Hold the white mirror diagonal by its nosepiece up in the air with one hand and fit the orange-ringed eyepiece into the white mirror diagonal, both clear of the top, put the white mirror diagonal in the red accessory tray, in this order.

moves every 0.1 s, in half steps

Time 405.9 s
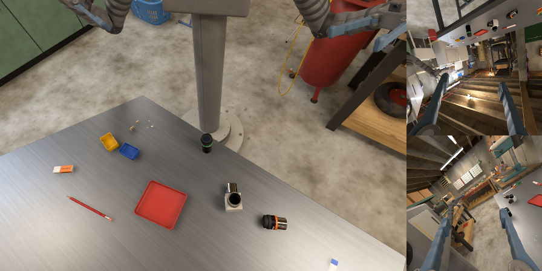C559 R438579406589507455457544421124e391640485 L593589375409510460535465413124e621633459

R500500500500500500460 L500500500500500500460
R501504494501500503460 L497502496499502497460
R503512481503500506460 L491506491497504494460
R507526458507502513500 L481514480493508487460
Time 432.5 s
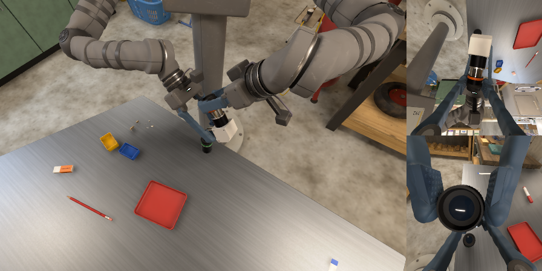C559 R505629326556563446447477418024e396606399 L501603336448577537434491426036e596575364

L501504498494490506500
L502504497488480514500
L503504495483470523500
L502504492482466524500
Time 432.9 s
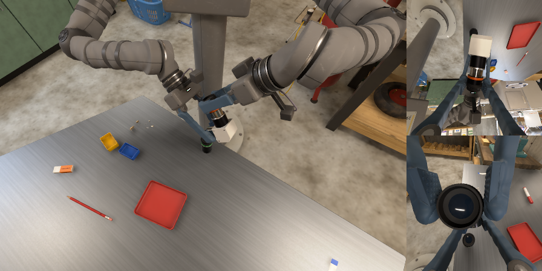C559 R505629326557563446448477418024e396606399 L501603336441576528441483421036e602579368

L502508492480466523500
L502508492482468520500
L503506495487478516500
hold
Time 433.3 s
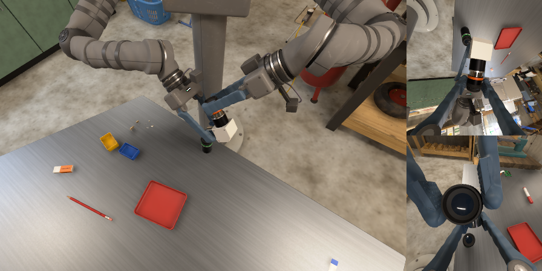C559 R505629326557562446448477418024e396606400 L502604335428569508460468414036e612587376

hold
L498502499
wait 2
L499506497506510494500
L502508497511520488500
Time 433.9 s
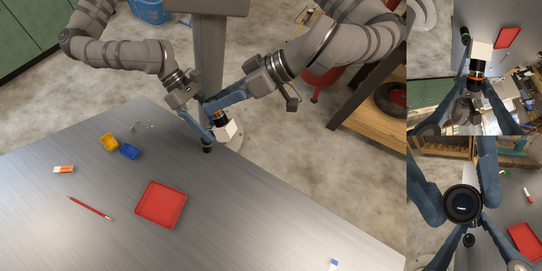C559 R505629326556563446447477418024e396606400 L502604335428569508459468414036e612587376

L505512496517530482500
L505512496518532480500
L506514497517532477500
L506514494516530479500
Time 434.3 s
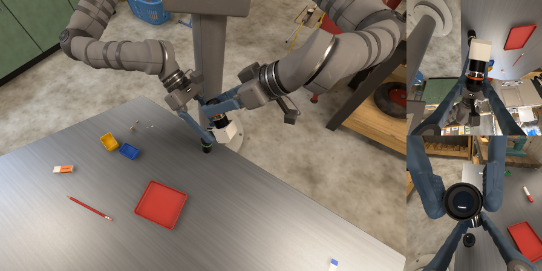C559 R505630326556563446447478418024e396606400 L503606334439574528442482420036e603581369

L506516494512526482500
L507518492509520487500
hold
hold
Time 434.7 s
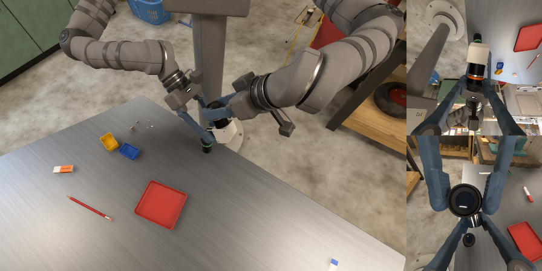C559 R505630326556563446447478418024e396606399 L503607334449576540432492427036e596575364

L501508498499502497500
L501508498
hold
hold
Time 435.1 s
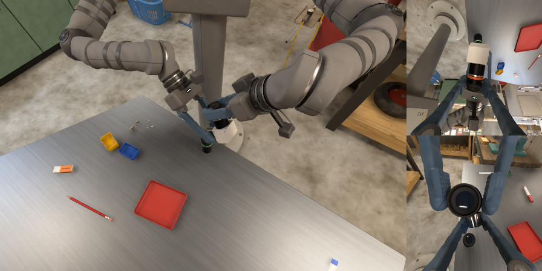C559 R505630326556563446447478418024e396606399 L504607334449576540431492428036e595575364

L500510496493490505500
L500510496489480512500
L501510494483472518500
L501510494483470518500
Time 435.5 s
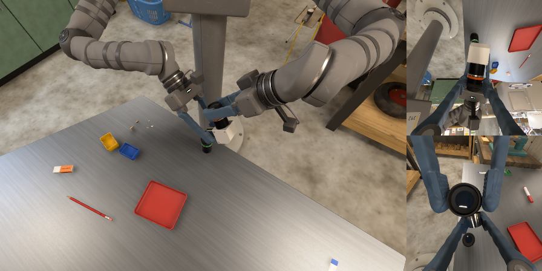C559 R505630326556563446448477418024e396606399 L504607333441575530440484422036e601579367

L501510494486478513500
hold
L500510496496494503500
L499510497
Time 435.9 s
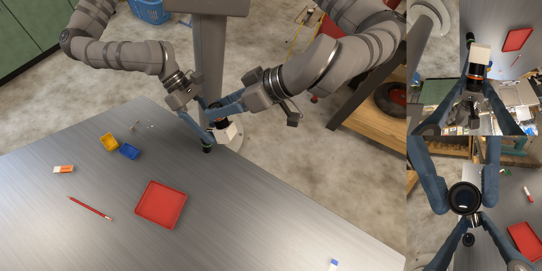C559 R505630326556563446447477418024e396606399 L504607333435573523447478418036e606583371

hold
hold
L497502501
L495496504
L494492506
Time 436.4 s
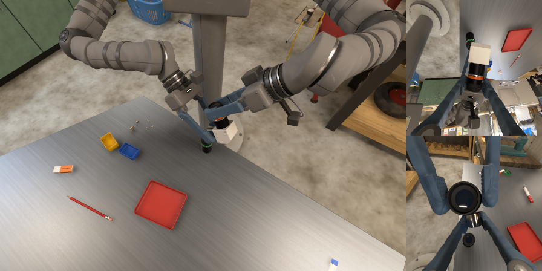C559 R505630326556563446448477418024e396606399 L504607333435573522447478418036e607583371

L494490506
hold
L495496504
hold
